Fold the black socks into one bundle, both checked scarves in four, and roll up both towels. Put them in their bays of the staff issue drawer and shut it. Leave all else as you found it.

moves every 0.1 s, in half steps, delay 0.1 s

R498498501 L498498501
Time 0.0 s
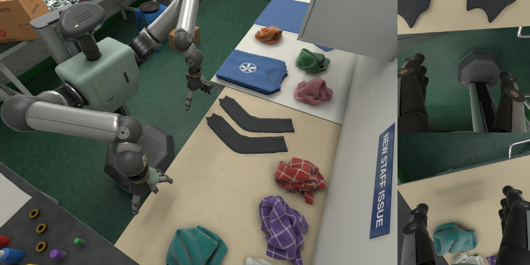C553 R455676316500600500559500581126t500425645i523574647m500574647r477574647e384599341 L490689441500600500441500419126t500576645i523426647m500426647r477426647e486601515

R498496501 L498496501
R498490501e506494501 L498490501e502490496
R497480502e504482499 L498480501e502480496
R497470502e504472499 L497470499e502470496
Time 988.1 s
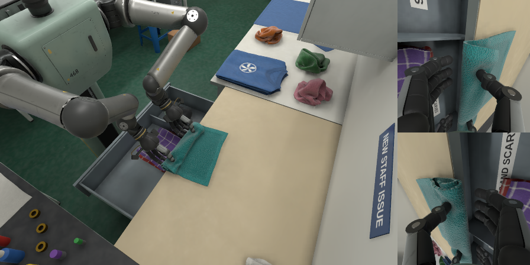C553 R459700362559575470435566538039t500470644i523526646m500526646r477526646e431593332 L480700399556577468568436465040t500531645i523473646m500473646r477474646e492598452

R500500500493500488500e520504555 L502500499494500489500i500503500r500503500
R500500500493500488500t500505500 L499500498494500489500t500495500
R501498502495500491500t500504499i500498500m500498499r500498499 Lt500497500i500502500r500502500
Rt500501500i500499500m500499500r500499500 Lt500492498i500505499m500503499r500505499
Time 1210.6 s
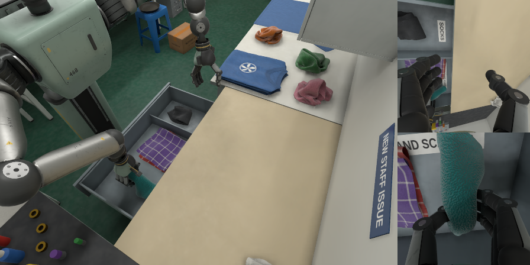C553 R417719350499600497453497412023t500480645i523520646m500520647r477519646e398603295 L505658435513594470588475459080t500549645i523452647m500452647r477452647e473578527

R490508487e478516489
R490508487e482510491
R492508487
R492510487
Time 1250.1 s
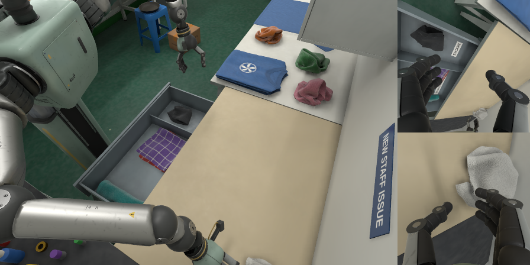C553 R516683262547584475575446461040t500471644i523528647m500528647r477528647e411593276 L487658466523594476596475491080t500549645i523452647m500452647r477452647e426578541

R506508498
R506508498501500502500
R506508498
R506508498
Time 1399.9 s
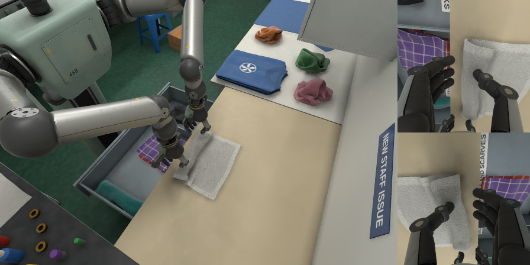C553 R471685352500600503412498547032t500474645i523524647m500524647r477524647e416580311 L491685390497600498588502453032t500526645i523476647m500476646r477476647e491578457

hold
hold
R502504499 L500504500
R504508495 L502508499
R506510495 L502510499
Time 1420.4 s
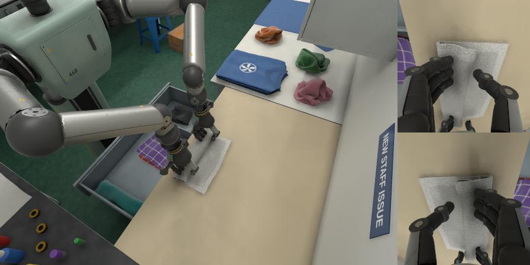C553 R482691346517598494413518546033t500474645i523525646m500525647r477525647e418582313 L503691384515598489587482454034t500526645i523474646m500474646r477474647e491583456

R498484501504500507500i500498500r500498499 L496484502504500507500i500500501
R498482501504500507500i500499500 L496482500504500507500i500502500m500501500r500501500
R496484502504500507500 L496482500504500507500m500501500
R496484502504500507500r500501500 L496482502504500507500
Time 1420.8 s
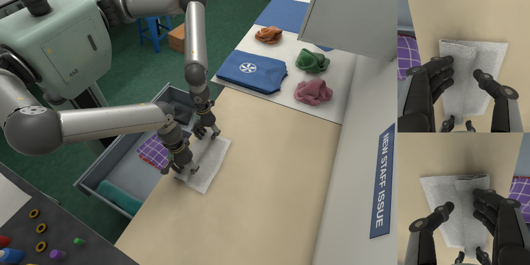C553 R482688346513599496413513547033t500474645i523524646m500524647r477524646e418580313 L503688384510599492588487454033t500526645i523474647m500475647r477475646e491581456

R496484502504500507500 L495484503503500505500
R491488505503500505500 L489490506503500505500
R482494509503500505500 L482494509503500505500
R479498511503500505500 L479496511503500505500
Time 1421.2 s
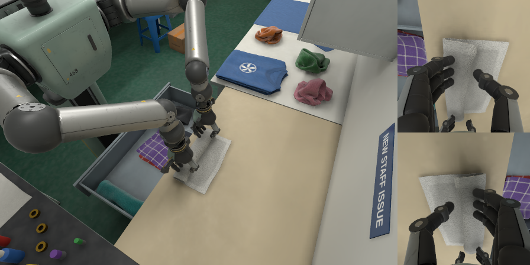C553 R481686346508600499412507547033t500474645i523524646m500524647r477524646e418579314 L502685385505600494588493453033t500526645i523476647m500476647r477476646e491580455

R479498511502500504500 L479498511
R479498511502500504500 L481498510502500504500
R479498511503500505500 L479498511503502505500
R479498511503498505500 L479498511505502504500e498492496
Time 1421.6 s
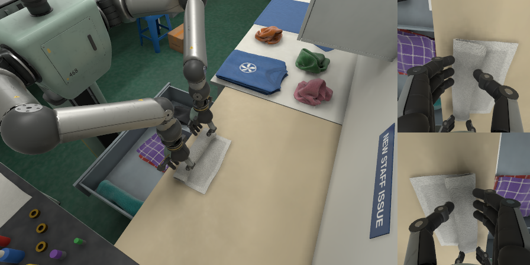C553 R477685349505600501412504547033t500474645i523524646m500524647r477524646e417579313 L498685387502600496588496453033t500526645i523476647m500476647r477476646e491580457

R479498511503498505500 L479498511505500504500
R479496511503500505500 L478496509503500505500
R481496510 L480496508
R488498507501500502500 L488498507501500502500
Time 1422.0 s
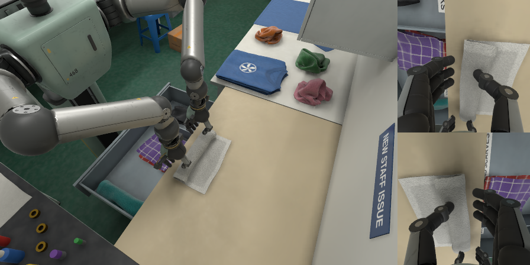C553 R473685351500600503412499547033t500474645i523524646m500524647r477524646e417579312 L493685389498600498588501453033t500526645i523476647m500476647r477476646e491578457

hold
hold
hold
hold
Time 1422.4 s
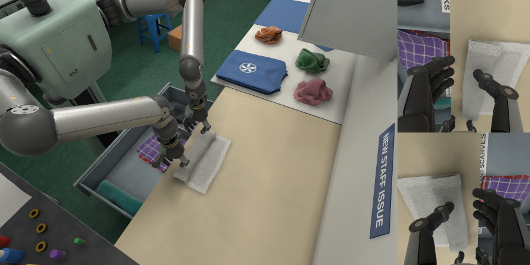C553 R472685352500600503412498547033t500474645i523524646m500524647r477524646e416579312 L492685390497600499588502453033t500526645i523476647m500476647r477476646e491578457

R502504499 L502506499
R505512497 L505512497
R506516495 L507514496
R507514496 L507514496
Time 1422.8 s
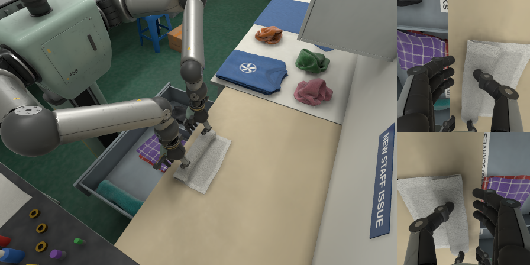C553 R472687351499600503412498547033t500474645i523524646m500524647r477524646e417580312 L493687389497600499588502453033t500526645i523476647m500476647r477476646e491579456

R505514497e511506512 L507514496
R504514498 L507512496
R501510497 L504510498
R500508500 L500508500
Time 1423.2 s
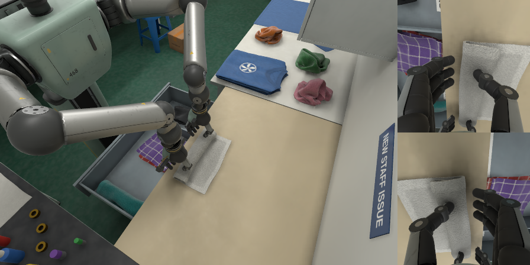C553 R474690350500600503412498547033t500474645i523524646m500524647r477524646e418581314 L495690389497600499588502453033t500526645i523476647m500476647r477476646e491581455

R498508501 L498506501
R498508501 L498506501
R497506499 L498508501
R497506499 L498508501
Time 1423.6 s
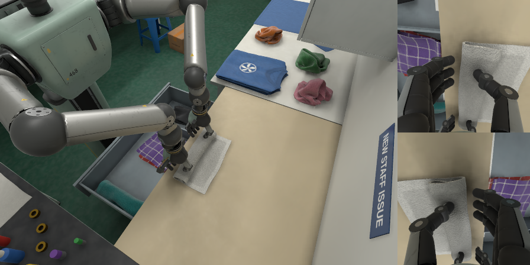C553 R474692350500600503412498547032t500474645i523524646m500524647r477524646e419582314 L495692388497600499588502453033t500526645i523476647m500476647r477476646e491583454

R497508499 L498508501
R497510499 L498508501
R497510499 L498508501
R497510499 L498508501
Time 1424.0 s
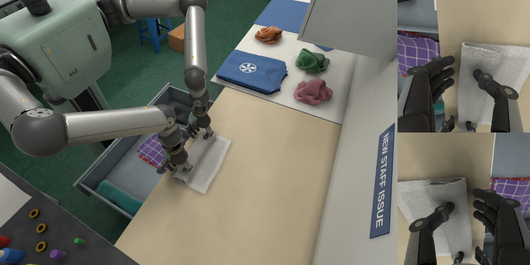C553 R474693350500600503412499547032t500475645i523524646m500524647r477524646e419583314 L495693388498600499588501453033t500526645i523476647m500476647r477476646e491584454

R497512499 L498510501
R496514500 L496510502
R492512502 L493508504501500502500
R487510505 L488508507
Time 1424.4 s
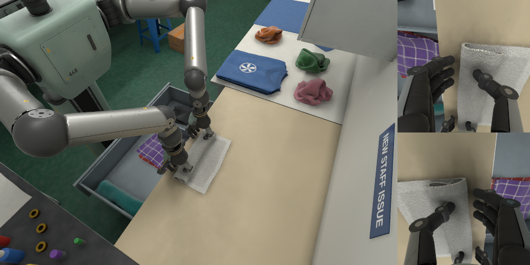C553 R474694350501600503412499547031t500475644i523524646m500524647r477524646e419584314 L495694388498600498588501453032t500526644i523476647m500476647r477476646e491585454

R483510507 L486508507
R481510508t500499501 L484506508
R481510508t500501501 L483506511
R480510508 L481508512t500497500
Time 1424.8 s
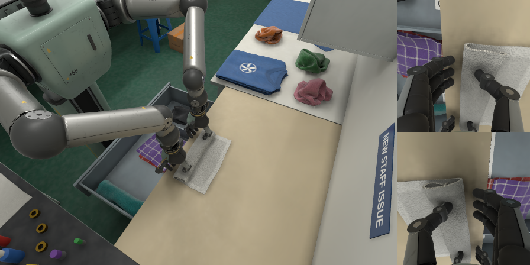C553 R473694351502600503412500547036t500470645i523524646m500524647r477524646e418584313 L493694389498600498588500453035t500529645i523476647m500476647r477476646e491585455

R480510508t500505501 L483508511t500496500
R480510508 L483508511t500495500
R480510508t500508500 L483508511t500494500
R480512508t500509499 L483508511
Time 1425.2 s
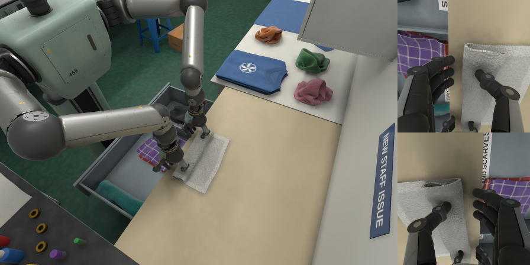C553 R470694352502600503412500547038t500468646i523524646m500524647r477524646e417584312 L491694391499600498588500453036t500529645i523476647m500476647r477476646e492585456

R480512508t500510498 L483508511t500493500
R478512509t500510498 L481508512
R478510509t500510498 L483508511t500493499
R480510508 L483508511
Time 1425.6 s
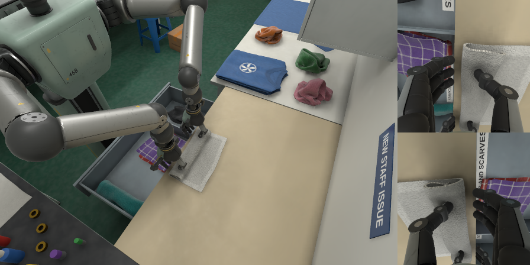C553 R468694354502600503412500547034t500472645i523524646m500524647r477524646e417584311 L488694392499600498588500453034t500527646i523476647m500476647r477476646e492585458

R480510508t500508499 L483508511t500494499
R480510508 L483508511t500494499
R480510508 L481508510
R480510508 L481508510
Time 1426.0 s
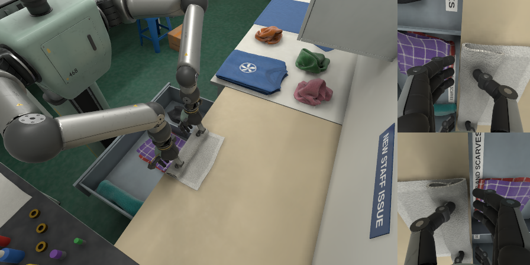C553 R465694355501600503412500547030t500476645i523524646m500524647r477524646e416584311 L486694393498600498588500453032t500525645i523476647m500476647r477476646e492585459

R480510508t500504499 L483506511
R480510508 L483506511t500496499
R480510508t500503500 L483508511t500497499
R480508508t500502500 L483508511
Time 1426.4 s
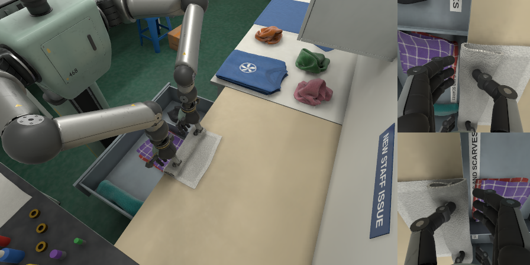C553 R463694356501600503412500547030t500477644i523524646m500524647r477524646e416584310 L483694394498600498588501453031t500524645i523476647m500476647r477476646e492585460

R481508508 L483506511t500498500
R481510508t500502500 L483506511
R481510508t500501500 L485506510t500498500
R481508508 L484506508t500498500
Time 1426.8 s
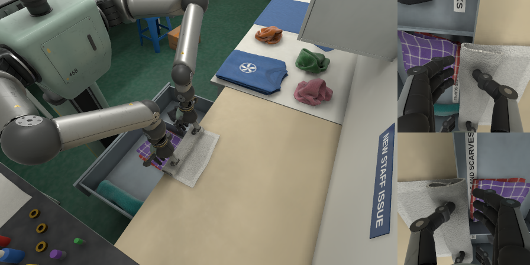C553 R460694358501600503412500547031t500475645i523524646m500524647r477524646e415584310 L481694396498600498588501453031t500525645i523476647m500476647r477476646e492585460

R485510506 Lt500498500
R488510504 L492506506t500499500
Rt500503500
hold
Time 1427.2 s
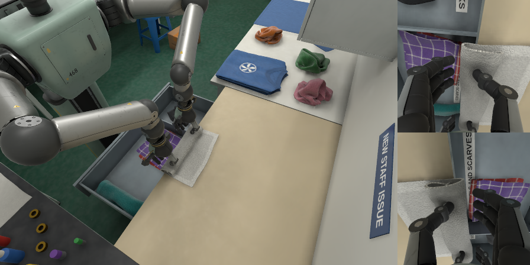C553 R459694358501600503412500547033t500474645i523524646m500524647r477524646e415584309 L480694396498600498588501453032t500525645i523476647m500476647r477476646e492585461

R492510502501500502500 L496508505500500500500e498500492
R490512503496500493500 L496510505496500493500
R488514504490500485500t500503500i500501500m500501500r500501500 L494510505493500483500t500500501i500499500m500499500r500499500
R487514505488500481500e505502504 L492512506491500478500
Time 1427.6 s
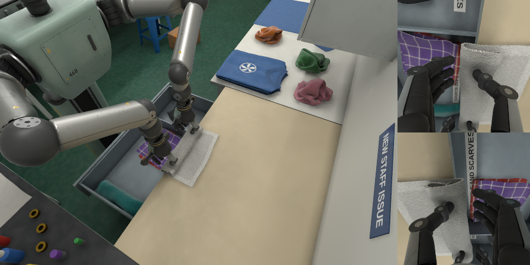C553 R459695358507600500412506547033t500474645i523524646m500524647r477524646e415584309 L479695396503600495588495453032t500525644i523476647m500476647r477476646e492584461

R488514504490500481500t500502500i500502500m500502500r500502500e505502506 L492512506489500479500t500502501i500498500
R491512505490500481500t500502500e505506504 L492512506489498479500m500499500r500499500
R491512505490502481500t500502500i500502500 L494512505490498481500t500502500
R491512505490502481500t500501500m500501500r500501500 L496512505490500481500t500503500i500499500m500498500r500498500
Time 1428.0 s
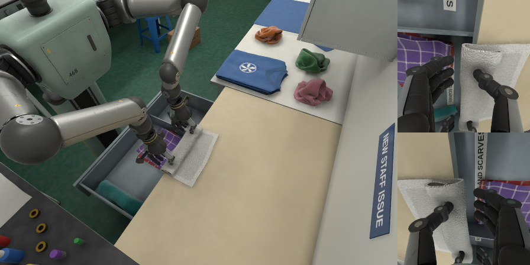C553 R458696359523597491415524546036t500472645i523525646m500526647r477526646e415584310 L478696397520597487586476455034t500526645i523474647m500475647r477475646e492585462

R493512504491500482500 L496512505490500481500t500503500
R493512504489500483500 L496510502490500481500t500503501m500499500
R495512503489500483500t500502499 L498510501490500481500t500503501
R496512502490500481500 L501512502490498481500
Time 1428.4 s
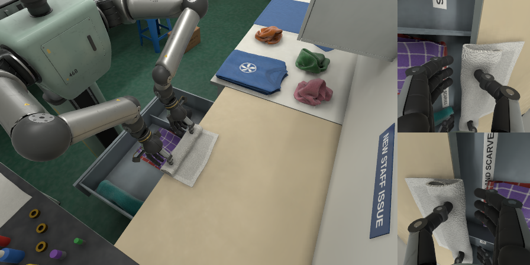C553 R457698359537592483420540544038t500471645i523526646m500526647r477527646e418586312 L478697397534592479581460457037t500528645i523474647m500473647r477473647e492587460

R498512501490500481500 L501510502489498479500t500503501
R499512503490500481500 L501510502491500478500
R499510503490502481500t500501500i500499500m500499500r500499500 L500512500492500480500t500500501i500501500m500502500r500502500e496536475
R499508503493502486500t500503500m500498500 L502508499493500486500t500498500i500502500r500501500
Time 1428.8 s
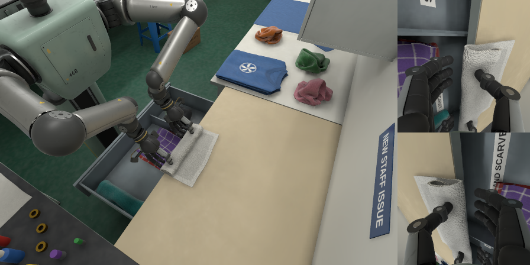C553 R458699359550583476427555540037t500471645i523527646m500527647r477527646e422590318 L478699397548583472574445461038t500529645i523474647m500473647r477473647e492592455

R501506502495500491500t500499500 L504504498495500491500t500493498i500504499m500504499r500503499
R503504501496500493500t500501500 L504504498496498493500t500497500i500503500m500502500r500502500
R502502499496500493500t500506499i500497500m500496499r500497500 L504502498496498493500t500497500
R504502498496500493500t500501500i500499500m500498499r500499500 L502502499496500493500t500491498i500505499m500505499r500505499
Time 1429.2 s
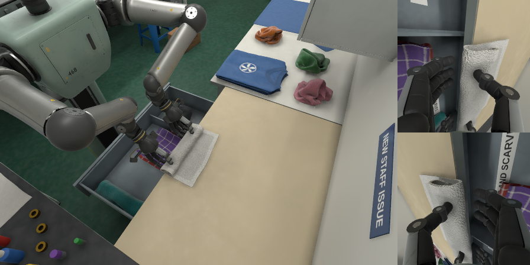C553 R458699358556578472432562538036t500471644i523526646m500525647r477526646e426593323 L479699397554578469570438465032t500526644i523477646m500476646r477475646e491596452

R503502501496500493500t500503501i500496500m500496500r500496500 L502502499496500493500t500499501i500502500m500503500r500502500
R503500501t500503501i500495500m500497500r500496500 L502502499t500502501i500503500m500504500r500504500
R502498499m500496500r500496500 L502500499t500498500i500501500m500501500r500501500
R502498499t500505500i500495500m500496500r500496500 L504498498t500501501r500500501
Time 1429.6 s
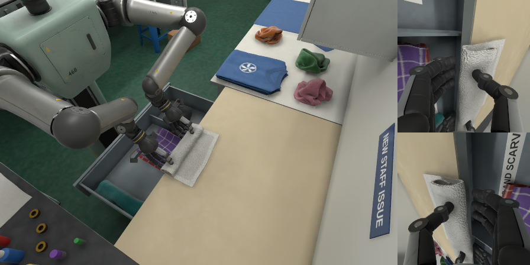C553 R459699358559575471435566537029t500474645i523521646m500521646r477522646e427595325 L480699397557575467567434466027t500524644i523480646m500480646r477479646e490598450

R502498499t500505500i500495500m500496500r500496500 L502498499t500497501i500503500m500503500r500502500
R502498499501500502500t500505500m500496500r500496500 L502498499t500497501i500504500m500504500r500504500
R502498499t500505500i500496500m500496500r500496500 L502496499501500502500t500496501r500505500
R502498499501500502500t500505500i500497500r500496500 L502496499t500496500i500504500m500504500r500505500
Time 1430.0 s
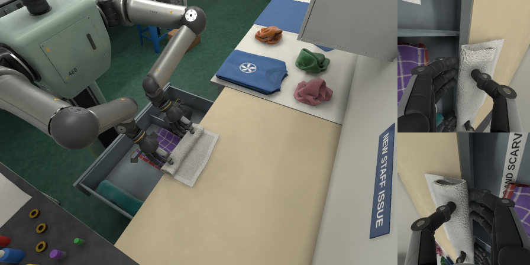C553 R460699358559575471434566537021t500478645i523516646m500516646r477517646e427594324 L481698396557575467567434466022t500522644i523483646m500482646r477481646e491597450

R502498499t500505500i500496500m500496500r500496500 L501498497501500502500t500496500i500504500m500504500r500504500
R502498499502500504500t500502500i500496500m500496500r500496500 L503498496t500495500i500504500m500505500r500505500
R502498499t500510497i500495499m500495499r500496499 L504496498501500502500i500504500m500505500r500505500
Rt500519492i500491496m500491496r500491496 Lt500492497i500504499m500505498r500504499
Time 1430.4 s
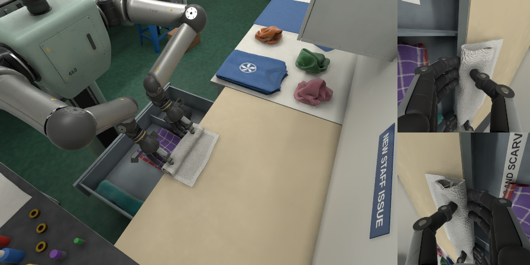C553 R460698357558576472433564537016t500480645i523513647m500513647r477514647e426593323 L481698396556576468568435465017t500520645i523486646m500485647r477486647e491596451

Rt500525488i500488495m500487495r500488495 Lt500482493i500509497m500510497r500509497
R498500501t500523489 Lt500475488i500512495m500513495r500512495
Rt500520490m500490496r500493497 Lt500478490i500509496m500511496r500510496
Rm500490496r500494498 Li500507497
